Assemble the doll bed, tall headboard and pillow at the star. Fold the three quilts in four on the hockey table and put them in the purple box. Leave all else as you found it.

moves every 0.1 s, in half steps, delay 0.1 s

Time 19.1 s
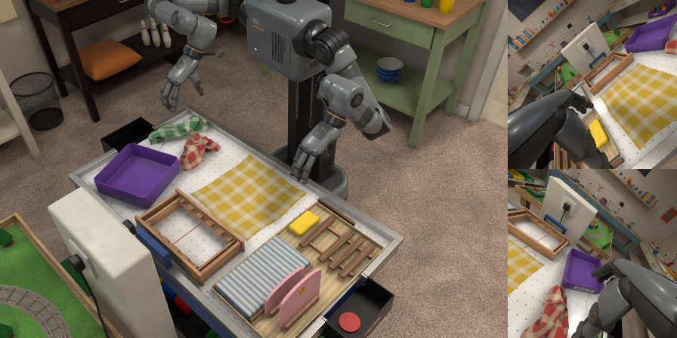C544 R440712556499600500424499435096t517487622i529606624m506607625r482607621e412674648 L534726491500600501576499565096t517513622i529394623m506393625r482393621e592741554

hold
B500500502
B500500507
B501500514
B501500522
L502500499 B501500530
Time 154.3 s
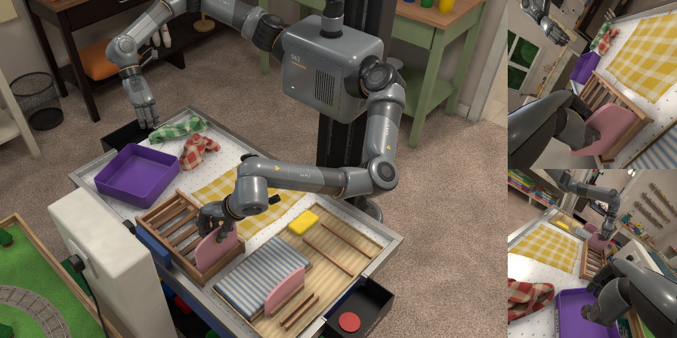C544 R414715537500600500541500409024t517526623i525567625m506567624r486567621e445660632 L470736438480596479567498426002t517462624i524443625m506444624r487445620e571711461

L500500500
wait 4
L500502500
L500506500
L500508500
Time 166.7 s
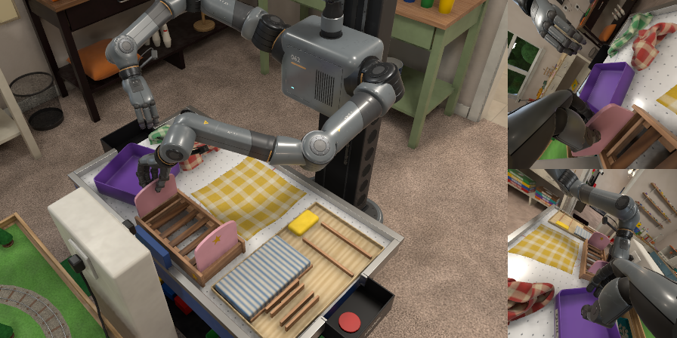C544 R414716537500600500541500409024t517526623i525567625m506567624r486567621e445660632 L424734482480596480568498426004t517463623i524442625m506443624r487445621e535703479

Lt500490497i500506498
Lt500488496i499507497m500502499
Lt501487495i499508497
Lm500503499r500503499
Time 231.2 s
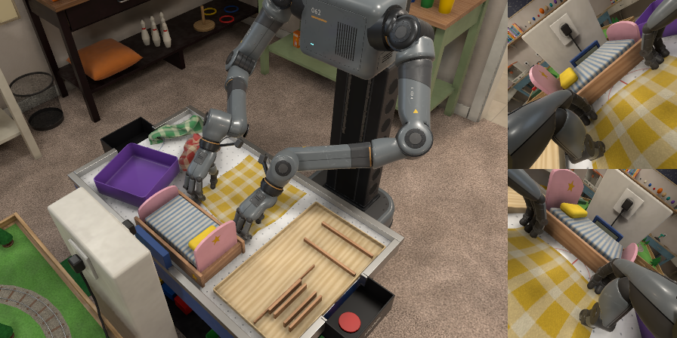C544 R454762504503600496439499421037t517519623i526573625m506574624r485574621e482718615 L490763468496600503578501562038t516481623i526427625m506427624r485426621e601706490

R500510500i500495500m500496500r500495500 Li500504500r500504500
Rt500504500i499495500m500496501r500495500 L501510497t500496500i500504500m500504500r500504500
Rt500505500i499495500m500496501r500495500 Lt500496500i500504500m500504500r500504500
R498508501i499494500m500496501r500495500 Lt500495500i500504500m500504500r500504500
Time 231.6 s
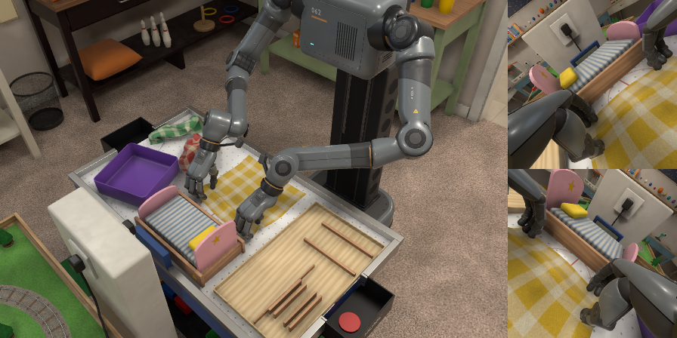C544 R455762504503600496439499421030t516521624i525567625m506569624r486568621e482718615 L490763469496600503578501562031t516480623i525432625m506432624r485431621e601706490

Rt500505500i499494500m500495500r500495500 L501508497i500505500m500504500r500504500
R498510501t500505500i499494500m500495500r500495500 Lt500495500i500505500m500504500r500504500
Rt500505500i499494500m500495500r500495500 Lt501495500i500505500m500504500r500504500
Rt500506500i499494500m500495500r500495500 Lt501495500i500505500m500504500r500504500
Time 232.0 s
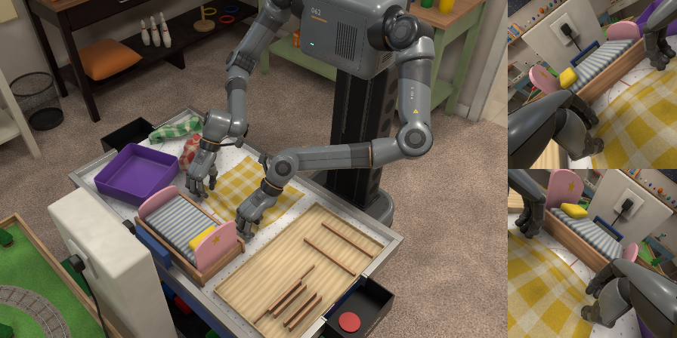C544 R455762504503600496439499421020t517526624i525561625m506563624r486562621e482718615 L490763468496600503578501562023t516477623i525437625m506437624r486436621e601706490

Rt500506500i499493499m500495500r500495500 L501510497t500494500i500505500m500504500r500504500
Rt500506499i499493499m500496500r500495500 Lt500494500i500505500m500505500r500504500
Rt500506499i499494499m500496500r500495500 Lt500494500i500505500m500505500r500504500
Rt500506500i500495500m500496501r500495500 Lt500494500i500505500m500505500r500504500
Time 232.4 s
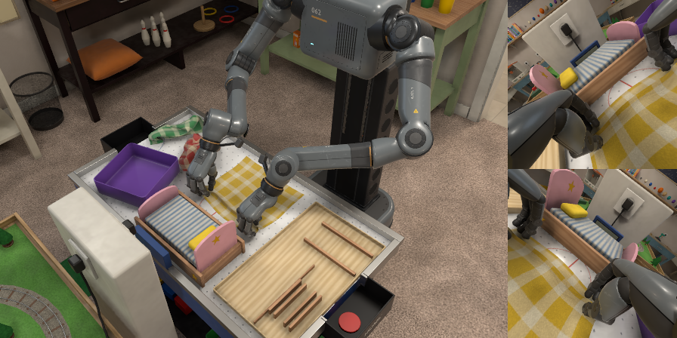C544 R455762504503600496439499421006t517532624i524552625m506557624r487555621e482718615 L490763469496600503578501562012t516471624i524444625m506442624r486441621e601706490

Ri500496499m500496500r500494500 Lt500494500i499506500m500505500r500504500
Rt500501500m500495500 Lt500493500i499506500m500505500r500505500
Rm500494500 L501508497t501497500i500506499m500505500r500505500
R498510501m500495500r500498500 Lm500506499r500505500
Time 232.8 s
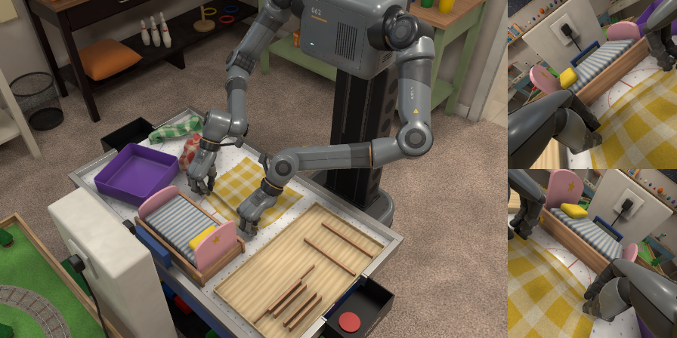C544 R455762504503600496439499421003t516532625i524551625m506554625r487549621e482718615 L490763468496600503578502562004t516468624i524448625m506446625r487446621e601706490

Rt500505499i500499500m500500499 L502510499t501491498m500503499r500505500
Rt501515496i500495498m500499498 Lt502481494i499509496m500504497
Rt502523493i499490496m500496498 Lt503472490i499513494m500507496
Rt503528490i499486494m500493497 Lt503471489i499515494
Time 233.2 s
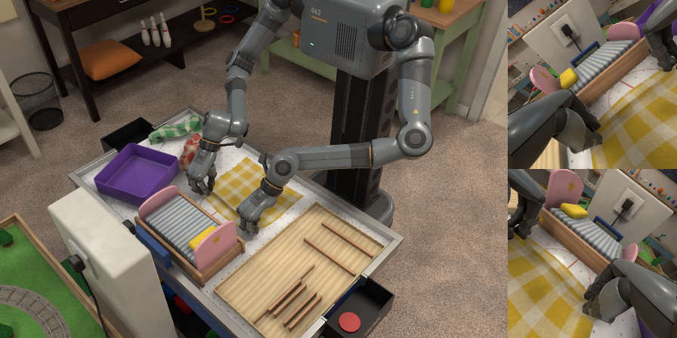C544 R455762504503600496439499421002t516532624i524550625m506552624r487547621e482718615 L490763469495600503578502562003t517468625i524450625m506448625r487452621e601706490

Ri499487494 Lm500506497
Ri499486494
Lt503474490m500507497
L501510497i499514494
Rm500494497 Lt503473490
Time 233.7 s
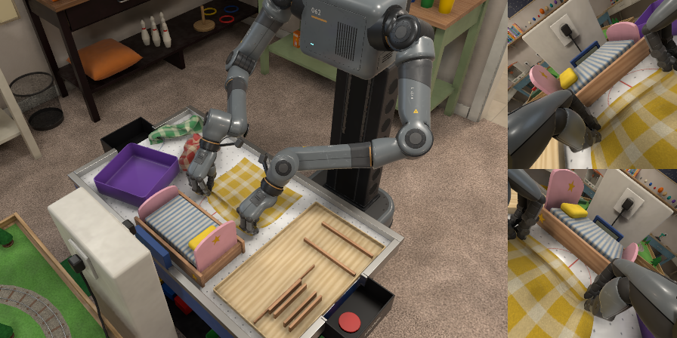C544 R455762504503600496439499421000t516537623i524551625m506550624r487547621e482718615 L490763469495600503578502562000t516465624i524451624m506449625r487452621e601706490

hold
hold
R498510501
Lt503473489m500508496
hold
L501508497
hold
hold
L501510497
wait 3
R498504501500500500500 L503504496500500500500
R499500503499500503500 L504498498498500501500
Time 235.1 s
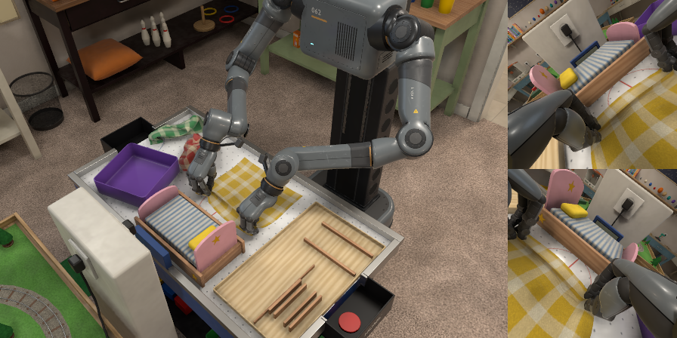C544 R455762504503600496439499421000t516537623i524551625m506550624r487547621e482718615 L490763469495600503578502562000t516465624i524451624m506450625r487452621e601706490

R500492504497500504500 L504490500496500502500i499515493
R504482507496500505500 L506480503495500503500
R506472508496500505500i499485493 L508472507496500505500
R510468511495500507500 L509468509494500505500
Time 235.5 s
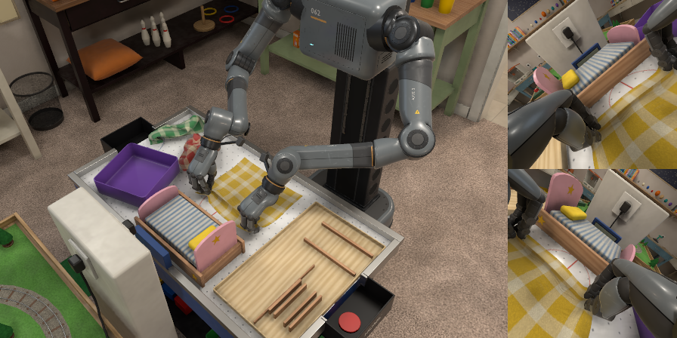C544 R455760505501600494439496421000t516537623i524551625m506550624r487547621e482718617 L490761469494600501578504562000t516464624i524450625m506450625r487452621e603706490

R511468512493500508500 L513470511494500505500
R515472515494500505500 L517474516494500505500
R516474519494500505500 L518474518494500505500
R519476519495500507500 L520476517492500506500
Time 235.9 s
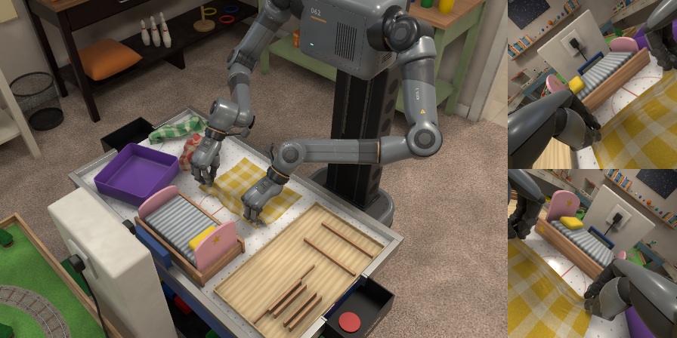C544 R458754507497599490439490422000t516537623i524551625m506550624r487547621e483719621 L493755472490599497578510562000t516464624i524450625m506450625r487452621e608706490

R522480520495500507500 L521478518492500506500
R523482522494500505500 L523482522494500505500
R519486519494500505500 L522486520496500505500
R515490517496500505500 L517490516496500505500
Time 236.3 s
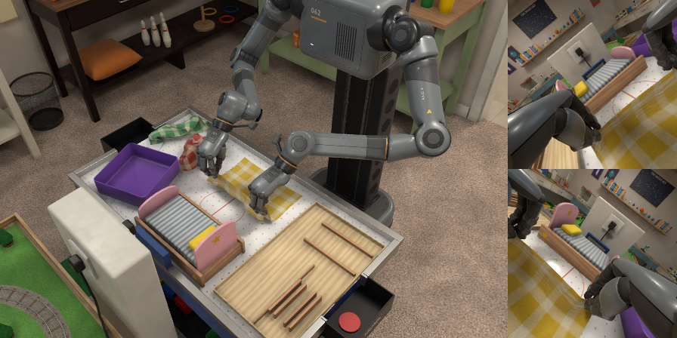C544 R462749511492599485440483422000t516538623i524551625m506550624r487547621e486720627 L497750475485599491577517561000t516464624i524450625m506450625r487452621e614707491

R511494512 L513494511497500504500e516496501
R507496510499500503500 L509496509
R505498504
hold
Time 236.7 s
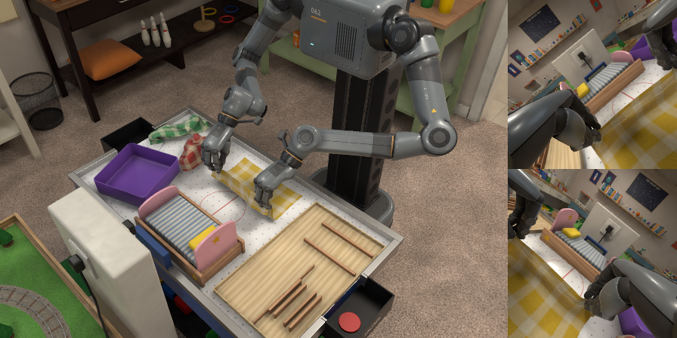C544 R465747514489598482440479423000t516538623i524551625m506550624r487547621e488721631 L500748479483598489577520561000t516464624i524450625m506450625r487452621e618707492

hold
hold
R502498504498498501500 L504498503498502501500
R506496508 L508498507497502504500
R514496513496500502500 L514496513496500505500
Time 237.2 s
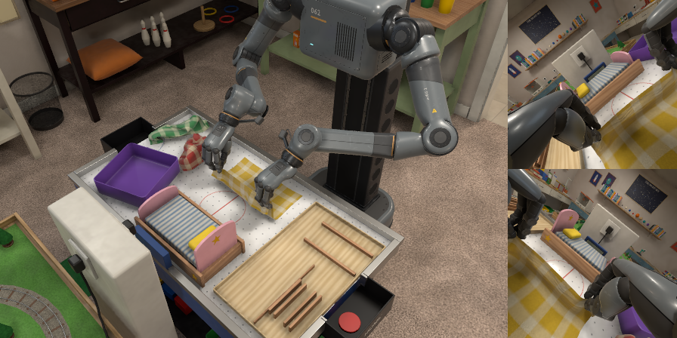C544 R465747515489598482441479422000t516538623i524551625m506550624r487547621e488721631 L500748479482598489577521560000t516464624i524450625m506450625r487452621e618707492

R517494516496500505500 L515492517496500505500
R522494520496500505500e509500527 L520494521496500505500
R524492521494500505500 L524494524494500505500
R526498525494500505500 L526498525494500505500
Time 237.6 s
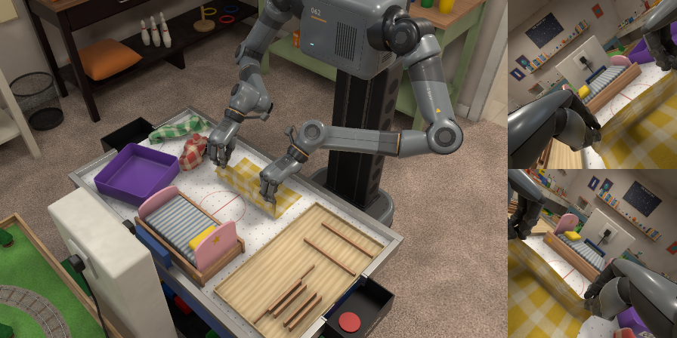C544 R470746519485596478441474423000t516538623i524551625m506550624r487547621e490722637 L505746483478596485576527559000t516464624i524450625m506450625r487452621e624708495

R526502525494498505500 L525502526495500507500
R526506525494498505500 L525506527493500508500
R525508526494500505500 L526510525492500506500
R524512524492500506500 L524514524494500505500
